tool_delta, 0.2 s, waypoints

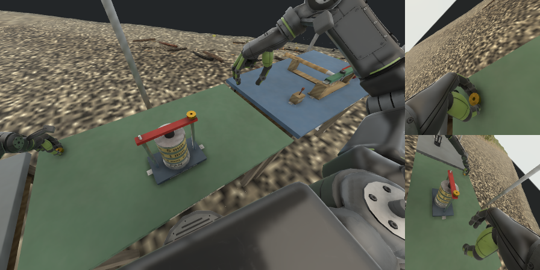R 150 237 410, 0 100 0, -99 0 17, 47, tips 15 16 124, 24 78 125, 7 77 126, -10 40 66, -22 39 60. L -668 536 328, 0 100 0, 62 0 -78, 25, tips 16 -26 124, 23 -67 125, 7 -66 125, -10 -41 63, -21 -39 57. Base. Head -22 52. Camera 1291, 0 79 61, 100 0 0

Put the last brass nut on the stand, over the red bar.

R500500500500500500499t500501500i500499500m500499500r500500499l501500499 L500500481500500502485t501488497i499508498m499508498r500500498l501500498 B500500500 E501500
